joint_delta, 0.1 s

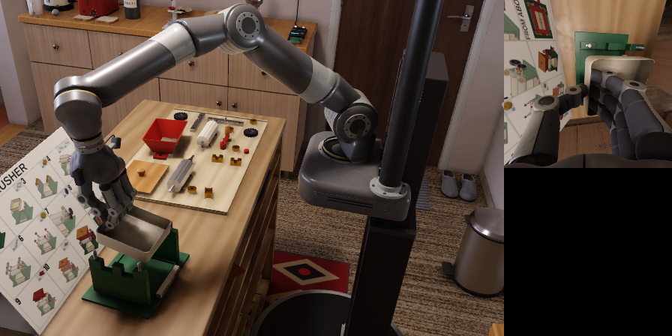R joints -21 48 34 67 -48 91 -150, 548 431 174, -11 -2 -99, -99 8 11, 0, tips 0 -11 175, 30 10 178, 0 10 178, -30 10 178. Torso joints 798. Base. Camera 37 1229 877, 19 -82 -53, -97 -25 4

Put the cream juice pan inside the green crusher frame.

R498517498470498535472500t500515494i500489495m500489495r500488495 B500500500
